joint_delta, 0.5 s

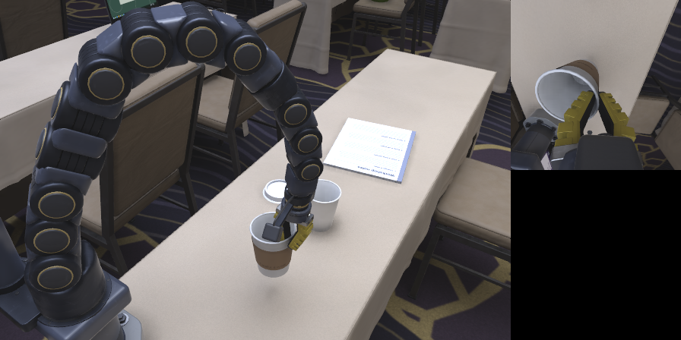R joints 36 10 1 28 3 14 -40, 298 -204 929, 0 9 -100, 0 -100 -9, 0. Camera -185 -460 1483, 66 45 -60, 56 -83 0

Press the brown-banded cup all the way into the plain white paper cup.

R431539477414541573584501
